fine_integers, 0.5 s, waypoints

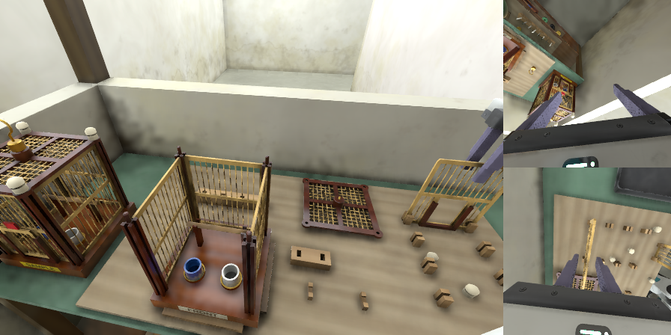R 337 -743 223, 4 5 -100, -82 58 0, 42. L 341 383 430, 47 18 -87, -35 94 0, 128. Base. Head -25 37. Camera 149 -37 589, 72 -34 -60, -42 -91 0
33704,-74273,22306,-14140,27387,481,4217,34051,38280,42989,-4622,25810,1261,12800,0,0,0,-4344,6467

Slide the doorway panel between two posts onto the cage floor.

33700,-74281,22366,-14136,27386,476,29,34050,38277,42990,-4622,25810,1262,12800,-1,3,3,-4337,6468
